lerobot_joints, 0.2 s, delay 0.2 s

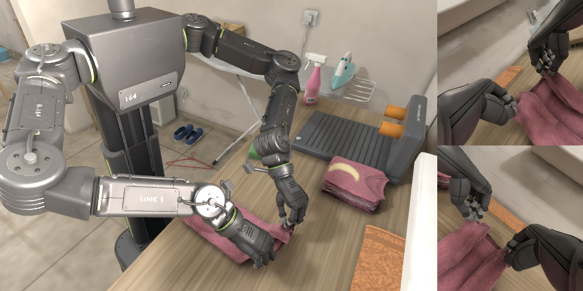R joints 78 33 -104 90 39 -37 71, 600 -55 80, 8 19 -98, 94 30 13, 0, tips 14 35 103, 18 49 106, 4 48 106, -10 42 103, -24 43 92. L joints 72 33 -95 94 31 -48 77, 591 56 80, 10 -18 -98, -98 17 -14, 0, tips 13 -38 102, 18 -48 105, 3 -46 104, -10 -43 102, -23 -45 92. Torso joints 825. Base. Camera 769 -354 647, -56 55 -62, 70 71 0
{"right_j1.pos": 78.3, "right_j2.pos": 32.7, "right_j3.pos": -103.7, "right_j4.pos": 90.4, "right_j5.pos": 38.8, "right_j6.pos": -37.1, "right_j7.pos": 71.3, "right_grip.pos": 0, "right_thumb_x.pos": 14.5, "right_thumb_y.pos": 35.5, "right_thumb_z.pos": 103.1, "right_index_x.pos": 18.2, "right_index_y.pos": 48.9, "right_index_z.pos": 105.6, "right_middle_x.pos": 3.6, "right_middle_y.pos": 47.6, "right_middle_z.pos": 105.7, "right_ring_x.pos": -10.1, "right_ring_y.pos": 42.0, "right_ring_z.pos": 102.5, "right_little_x.pos": -23.6, "right_little_y.pos": 43.4, "right_little_z.pos": 91.8, "left_j1.pos": 71.8, "left_j2.pos": 33.4, "left_j3.pos": -95.4, "left_j4.pos": 94.3, "left_j5.pos": 31.4, "left_j6.pos": -47.9, "left_j7.pos": 77.3, "left_grip.pos": 0, "left_thumb_x.pos": 13.4, "left_thumb_y.pos": -38.1, "left_thumb_z.pos": 101.9, "left_index_x.pos": 18.4, "left_index_y.pos": -47.9, "left_index_z.pos": 105.3, "left_middle_x.pos": 3.2, "left_middle_y.pos": -46.4, "left_middle_z.pos": 104.5, "left_ring_x.pos": -10.2, "left_ring_y.pos": -42.6, "left_ring_z.pos": 102.3, "left_little_x.pos": -23.4, "left_little_y.pos": -44.6, "left_little_z.pos": 91.6, "t1.pos": 824.7, "forward.pos": 0.0, "left.pos": 0.0, "turn_left.pos": 0.0}

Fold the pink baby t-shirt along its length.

{"right_j1.pos": 77.0, "right_j2.pos": 40.3, "right_j3.pos": -100.5, "right_j4.pos": 105.9, "right_j5.pos": 25.5, "right_j6.pos": -44.2, "right_j7.pos": 81.1, "right_grip.pos": 0, "right_thumb_x.pos": 14.4, "right_thumb_y.pos": 48.5, "right_thumb_z.pos": 97.1, "right_index_x.pos": 17.2, "right_index_y.pos": 37.8, "right_index_z.pos": 101.4, "right_middle_x.pos": 3.9, "right_middle_y.pos": 42.1, "right_middle_z.pos": 103.3, "right_ring_x.pos": -10.0, "right_ring_y.pos": 41.5, "right_ring_z.pos": 102.4, "right_little_x.pos": -23.6, "right_little_y.pos": 43.3, "right_little_z.pos": 91.8, "left_j1.pos": 70.0, "left_j2.pos": 38.6, "left_j3.pos": -93.1, "left_j4.pos": 109.0, "left_j5.pos": 20.0, "left_j6.pos": -56.7, "left_j7.pos": 85.5, "left_grip.pos": 0, "left_thumb_x.pos": 15.0, "left_thumb_y.pos": -48.6, "left_thumb_z.pos": 97.1, "left_index_x.pos": 17.2, "left_index_y.pos": -37.9, "left_index_z.pos": 101.5, "left_middle_x.pos": 3.3, "left_middle_y.pos": -44.4, "left_middle_z.pos": 103.5, "left_ring_x.pos": -10.2, "left_ring_y.pos": -42.5, "left_ring_z.pos": 102.3, "left_little_x.pos": -23.3, "left_little_y.pos": -44.5, "left_little_z.pos": 91.6, "t1.pos": 825.2, "forward.pos": 0.0, "left.pos": 0.0, "turn_left.pos": 0.0}
